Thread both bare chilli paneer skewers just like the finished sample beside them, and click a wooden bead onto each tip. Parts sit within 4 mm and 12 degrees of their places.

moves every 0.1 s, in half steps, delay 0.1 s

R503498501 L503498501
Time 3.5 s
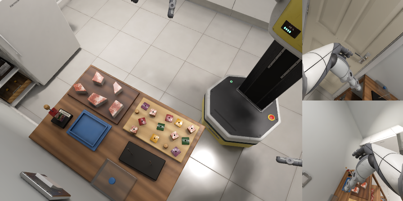C566 R497606372451541423414491550104t509490633i525612635m507613635r489613631e523599479 L586651256407537493491498600104t509510633i525388635m507387635r489387631e666712299

Ri499500500m500498500
Ri497500500m499479498r500489501
Ri494500500m498453484r499455493
R504498499i493500499m500443458r499438468
Rm501461455r500450443
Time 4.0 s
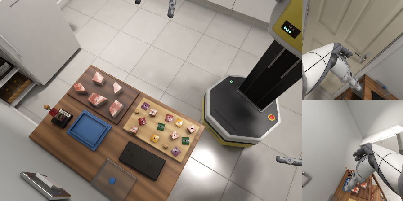C566 R497606372451541423414491550093t509490633i521612635m505586631r488593632e523599479 L586651256407537493491498600104t509510633i525388635m507387635r489387631e665712298

Rm502485470r500479452
Rm501497488r501496479
Rm500499493r501500493
Rm500500495r501500497
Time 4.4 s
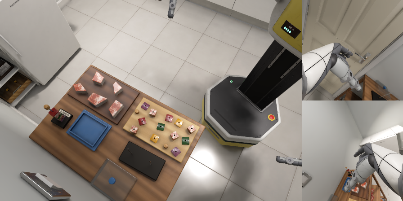C566 R497606372451541423414491550074t509490633i517612634m507547585r488543574e522599479 L586651256407537493491498600104t509510633i525388635m507387635r489387631e665712298

hold
hold
hold
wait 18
R503514497t501505501i500491502
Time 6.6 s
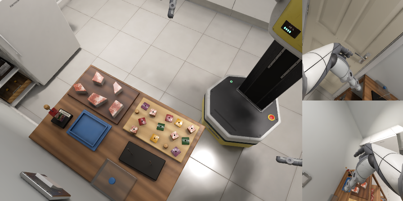C566 R497606372451541423414491550074t509490633i517612634m507547580r489543572e522599479 L586651256407537493491498600104t509510633i525388635m507387635r489387631e665712298

R500534489502500499500t501509501i499488502
R497558480505500496500t502511501i500487501 L502500499
R496580474510498492500t502510500i500489498
R495592470515498490500t502509499i500490495
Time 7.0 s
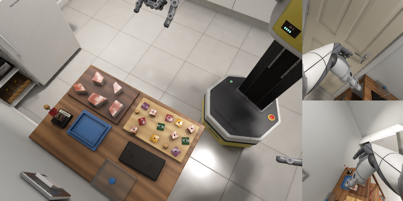C566 R496615369452544424413492549055t510501634i516598636m507547580r489543572e520603476 L586651256407537493491498600104t509510633i525388635m507387635r489387631e665712298

R496594467518500487500t502509495i500491492
R496596467520500484500t502509492i500491490
R494596468520498484500t502509490i500491493
R494596468521498483500t502509493i500496497
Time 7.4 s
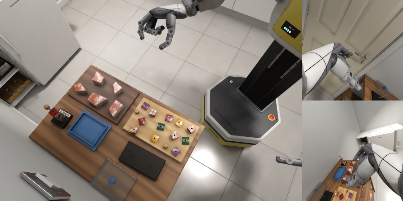C566 R494638362459559431412494548035t513514628i516584625m507547580r489543572e514612467 L586651256407537493491498600104t509510633i525388635m507387635r489387631e665712299

R494594468522500485500t502509496i501496499
R494596468522500485500t500501502
R494596468521500483500t499503503i501491498m500500498r500500498
R494596468520500484500t500496499i500499500m500500499r500500499
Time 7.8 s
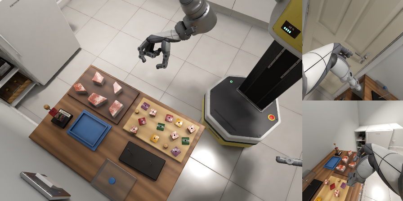C566 R493660355467574442411497546026t515521624i517578623m507547580r489543571e510622456 L586651256407537493491498600104t509510633i525388635m507387635r489387631e665712298

R494596468520500486500t500501497m500500501r500500501
R494592468517498489500m500500501r500500501
R496584472512498491500t501503499
R498566479t500505499i500495499r500500499
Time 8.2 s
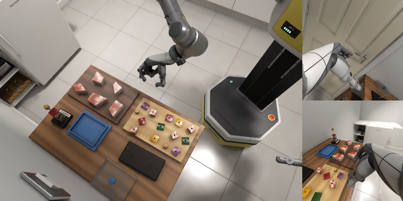C566 R491682348475585453411500545025t515521622i517578623m507547580r489543571e508632445 L586651255407537493491498600104t509510633i525388635m507387635r489387631e665712298

R499542487502500499500t501512498i502488497m500500497r500500497
R500518496t500501500i500500501m500500501r500500501
Ri499506502m500500501r500500501
Rt499495501
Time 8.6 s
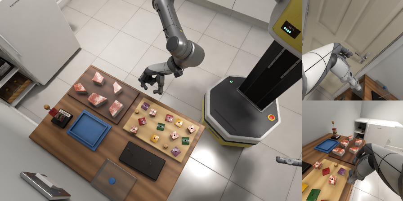C566 R491690345477586454411500545016t516527621i518573623m507547580r489543571e508637440 L586651256407537493491498600104t509510633i525388635m507387635r489387631e666712299

hold
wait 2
R503496501
hold
hold
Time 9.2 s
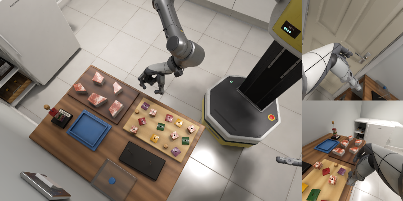C566 R491690345476586454411500545022t515524622i517578624m507547580r489543571e508637440 L586651256407537493491498600104t509510633i525388635m507387635r489387631e666712299

hold
R498508494
R492522486
R487536477
R483546472
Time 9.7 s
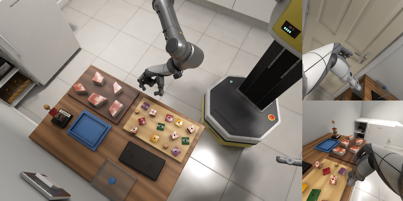C566 R490692344476586454411500545022t515524622i517578624m507547580r489543571e508639439 L586651256407537493491498600104t509510633i525388635m507387635r489387631e666712299

R483546472
R484538476
R491530482
R494524490
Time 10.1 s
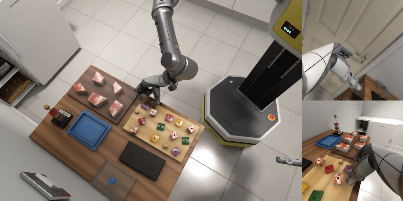C566 R486703338477586454411500545022t515524622i517578624m507547580r489543571e509645433 L586651255407537493491498600104t509510633i525388635m507387635r489387631e665712298

R498518494
R501510497 L503498501
hold
R501500502
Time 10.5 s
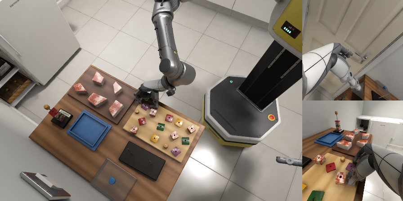C566 R485707336477586454411500545022t515524622i517578624m507547580r489543571e510647431 L586651256407537493491498600104t509510633i525388635m507387635r489387631e666712299

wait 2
Rt500503500i500496500
Rt501505500i501495500
Ri501495500
Rt501504500i501495500
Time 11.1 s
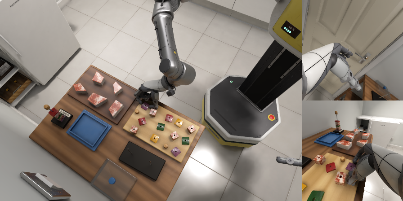C566 R485707336476586454411500545017t516527622i518574624m507547580r489543571e510647432 L586651255407537493491498600104t509510633i525388635m507387635r489387631e666712298

Rt500504500i500495500
Rt500501500i500499499
Rt500503499i500497498m500500498r500500498
Rt500502499m500500496r500500497
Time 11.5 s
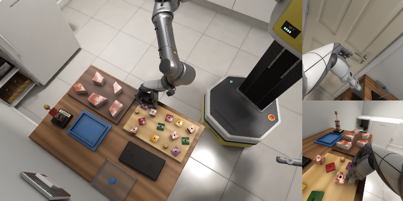C566 R485707336476586454411500545014t516529622i518572624m507547580r489543571e510647432 L586651256407537493491498600104t509510633i525388635m507387635r489387631e666712298

Rr500500497
Rt500502500i500497500m500500497r500500497
Rm500500497r500501498
Rr500501498
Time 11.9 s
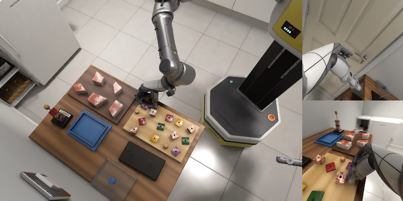C566 R485707336476586454411500545014t516529622i518571623m507547576r489543567e510647432 L586651255407537493491498600104t509510633i525388635m507387635r489387631e666712298

hold
R502492499
R500480496
R499464487
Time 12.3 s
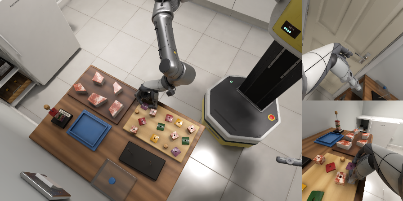C566 R485707336477586454411500545014t516529622i518571624m507547574r489544566e509647431 L586651256407537493491498600104t509510633i525388635m507387635r489387631e666712298

R497452475
R492442456
R488434440500498500500
R485432428500496500500
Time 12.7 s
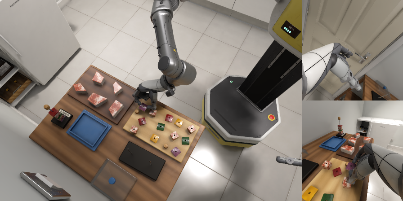C566 R484697330476586454411500545014t516529622i518571624m507547574r489544565e509642427 L586651256407537493491498600104t509510633i525388635m507387635r489387631e666712298

R483434421
R481440417500496500500
R480444414
R482448413498496501500
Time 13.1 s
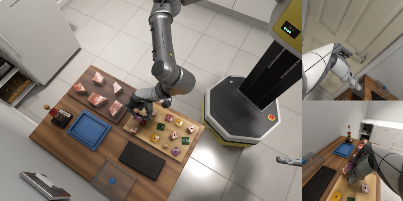C566 R480684313478586454410500543014t516529622i518571624m507547574r489544565e510636412 L586651255407537493491498600104t509510633i525388635m507387635r489387631e666712298

R481454411t500504499
R482464419499498503500t500504499i501496498
R485474428499498503500t500504499m500500499r500500499
R487484445t500504500i501496499
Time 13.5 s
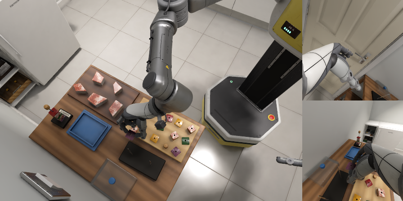C566 R475674293480586454409500541014t516529622i518571624m507547574r489544565e515630394 L586651255407537493491498600104t509510633i525388635m507387635r489387631e666712298

R492494462t500504499m500501498r500501499
R494500479t500504499r500501499
Rt500504499i500497499
R501498502t500503499m500500501
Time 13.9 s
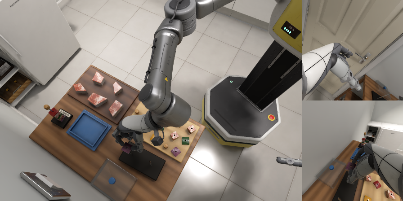C566 R473673284479586453409500541014t516529622i518571624m507548572r489545564e520628384 L586651255407537493491498600104t509510633i525388635m507387635r489387631e666712298

Rt500503499r500499501
Rt500503499
Rt500503500
hold
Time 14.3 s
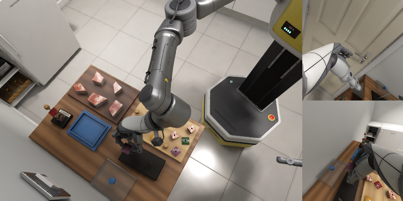C566 R473673283479586453409500541014t516529622i518571624m507548573r489544565e520628383 L586651255407537493491498600104t509510633i525388635m507387635r489387631e666712299

R500498504
hold
R501498504
hold
hold
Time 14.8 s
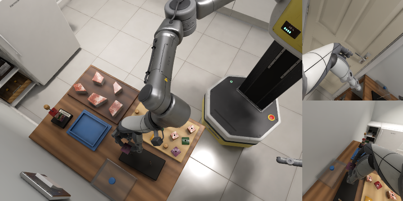C566 R473673284479586453409500541015t516529622i518571624m507548573r489544565e520628384 L586651255407537493491498600104t509510633i525388635m507387635r489387631e666712298

R501502504
R504504505
R504504505
R502504506
R501506504
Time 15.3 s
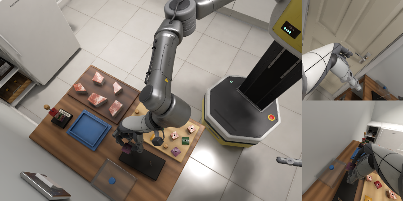C566 R473674284479586453409500541015t516529622i518571624m507548573r489544565e520629384 L586651255407537493491498600104t509510633i525388635m507387635r489387631e666712298

R501506504
R501506504
R501506502
R501504502
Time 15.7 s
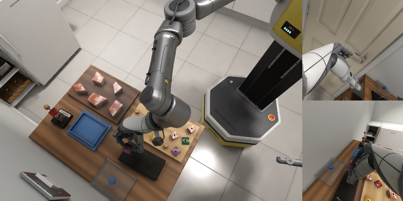C566 R473676284479586453409500541015t516529622i518571624m507548573r489544565e520630384 L586651255407537493491498600104t509510633i525388635m507387635r489387631e666712298

Rt500504499m500499501
hold
Rt499504499
R501500504t499503499
R501512504t499503499
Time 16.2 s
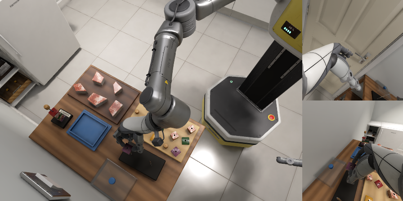C566 R473676284479586453409500541014t516529622i518571624m507547573r489544565e520630384 L586651255407537493491498600104t509510633i525388635m507387635r489387631e666712298

R501528502t499503499
R503542501t499504499e507516491
R503548503t499504499e506516493
R501550504t499504499
